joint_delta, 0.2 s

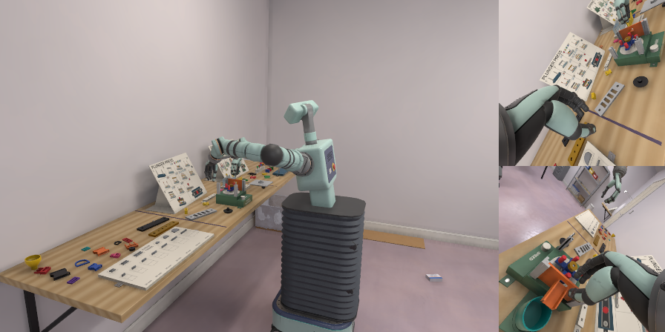R joints 67 36 -28 87 117 -104 -3, 548 -71 161, 1 3 -100, 7 100 3, 18, tips 13 24 104, 20 55 105, 6 55 105. L joints 119 113 -103 113 128 -61 8, 465 388 251, 0 0 -100, -88 48 -1, 23, tips 12 -22 105, 20 -57 105, 6 -57 105. Torso joints 190. Base. Camera -335 1812 687, 38 -90 -22, -92 -39 1

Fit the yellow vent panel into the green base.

R472522521529451523556504t500498501i500502500m500502500 L500500500500500500500499t500500500m500500500
